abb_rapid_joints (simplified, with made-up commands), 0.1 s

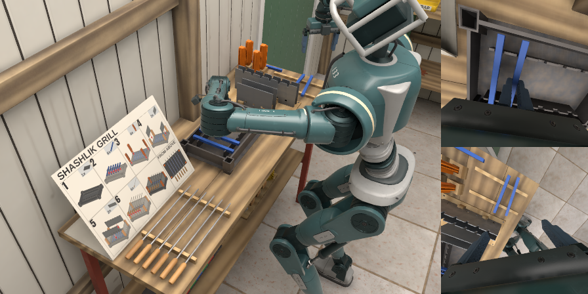R joints 109 88 -91 128 -78 104 -89, 309 -360 223, 0 0 -100, -76 -65 0, 110. L joints 94 32 -109 97 91 -73 65, 466 131 64, 0 0 -100, 2 -100 0, 12. Torso joints 353. Base. Camera -136 1127 1041, 38 -64 -67, -86 -52 0
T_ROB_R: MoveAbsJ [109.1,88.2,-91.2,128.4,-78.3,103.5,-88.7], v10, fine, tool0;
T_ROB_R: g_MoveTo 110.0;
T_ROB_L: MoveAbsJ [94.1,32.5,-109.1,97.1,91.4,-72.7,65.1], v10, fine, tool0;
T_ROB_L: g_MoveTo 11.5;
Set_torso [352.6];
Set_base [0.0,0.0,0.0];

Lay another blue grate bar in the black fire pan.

T_ROB_R: MoveAbsJ [109.0,88.3,-91.2,128.4,-78.3,103.5,-88.8], v10, fine, tool0;
T_ROB_L: MoveAbsJ [93.8,32.3,-109.2,97.0,91.1,-72.4,65.2], v30, fine, tool0;
T_ROB_L: g_MoveTo 0.0;
Set_base [-0.1,0.0,0.0];
